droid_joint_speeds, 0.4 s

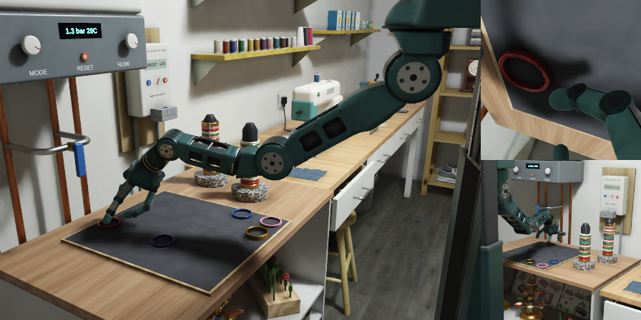R joints 2 48 52 -13 -51 -129, 754 -4 39, 35 28 -90, -75 65 -9, 95, tips 0 -81 152, -2 -1 144, -73 42 153. Torso joints 592. Base. Camera 224 960 523, 21 -93 -30, -98 -22 0

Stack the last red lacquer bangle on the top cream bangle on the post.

[-0.06, 0.11, -0.30, -0.10, 0.18, 0.14, 0.36, 0.000, 0.000, 0.000, 0.000, 0.000, 0.000, 0.000, 0.000, 0.000, 0.000, 0.000, 0.000, 0.000]
